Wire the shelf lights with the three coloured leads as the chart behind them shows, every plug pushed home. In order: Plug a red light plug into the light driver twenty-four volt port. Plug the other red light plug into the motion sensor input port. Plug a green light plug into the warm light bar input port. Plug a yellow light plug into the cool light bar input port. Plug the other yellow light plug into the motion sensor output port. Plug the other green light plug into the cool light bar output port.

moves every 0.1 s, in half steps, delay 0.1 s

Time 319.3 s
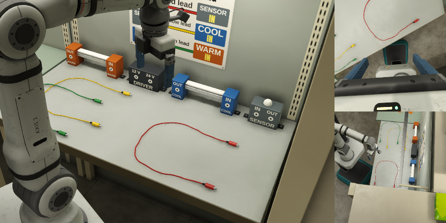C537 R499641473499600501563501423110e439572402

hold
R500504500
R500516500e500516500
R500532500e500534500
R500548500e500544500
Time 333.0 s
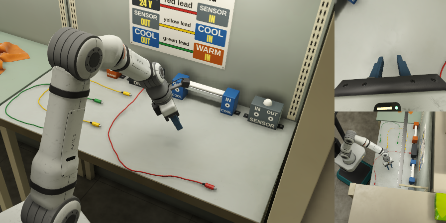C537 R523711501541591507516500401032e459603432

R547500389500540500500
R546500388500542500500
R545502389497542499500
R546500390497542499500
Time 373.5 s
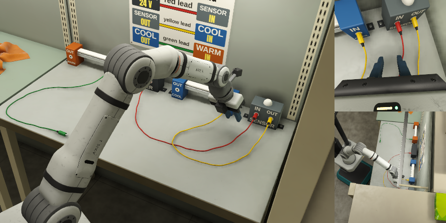C537 R564710517541589520571483432032e482617446

R391500493502526503500
R389500494502528503500
R388500493503528505500
R388500493503528505500
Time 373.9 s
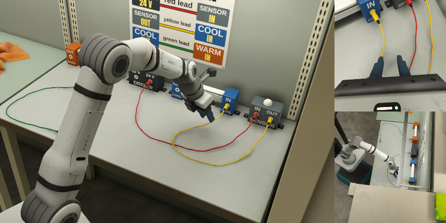C537 R541711516542589514557486419032e469610443

R389500491502526503500
R389500494504526502500
R389502494504526502500
R389500494504528502500
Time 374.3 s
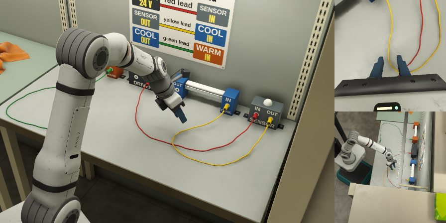C537 R518711514543590508541489409032e458606441

R389500494502528503500
R388500493502526503500
R388502493504526502500
R388502493504528502500
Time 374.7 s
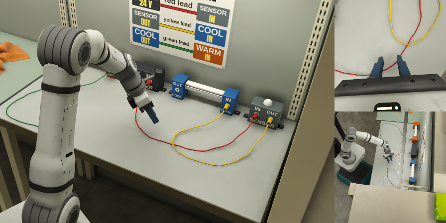C537 R494711513544590502522491403032e449604439

R389502494504528502500
R389500494504526502500
R387500495504526502500
R387500495504528502500
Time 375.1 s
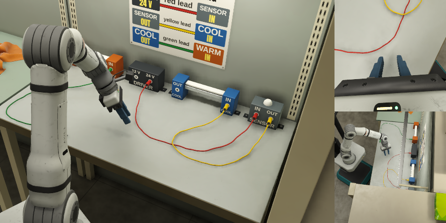C537 R471711511543590496503494400032e442603439

R387502495504528502500
R386502494504528502500
R386502494503526501500
R386502494503526501500
